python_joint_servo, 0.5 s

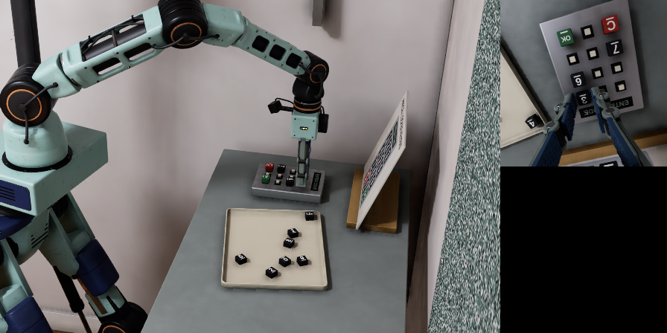R joints -24 57 29 72 -28 57 41, 500 395 57, 0 1 -100, -26 96 1, 26. Torso joints 352. Base. Camera 1106 -1253 1067, -36 79 -49, 90 43 3
arm.servo_j([-0.410, 0.991, 0.506, 1.265, -0.496, 1.004, 0.721])
arm.gripper.move(0.026)
torso.move(0.352)
base.move(0.000, 0.000, 0.000)

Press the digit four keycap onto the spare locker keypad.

arm.servo_j([-0.320, 0.943, 0.538, 1.284, -0.495, 1.040, 0.550])
